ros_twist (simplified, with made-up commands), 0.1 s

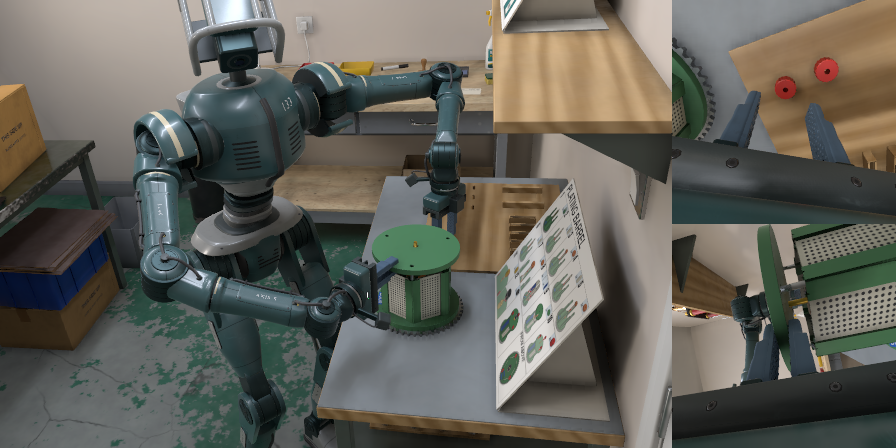R 476 40 158, -17 99 -1, 0 -1 -100, 12. L 373 304 76, 0 0 -100, -14 99 0, 47. Base. Camera 1310 -680 905, -71 50 -50, 62 78 -8

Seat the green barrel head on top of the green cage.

right_twist: {linear: {x: 0.000, y: 0.004, z: -0.031}, angular: {x: 0.00, y: 0.00, z: 0.00}}
right_gripper: {position: 0.000}
left_twist: {linear: {x: 0.000, y: 0.000, z: 0.000}, angular: {x: 0.00, y: 0.00, z: 0.00}}
left_gripper: {position: 0.047}
cmd_vel: {linear: {x: 0.000, y: 0.000}, angular: {z: 0.00}}
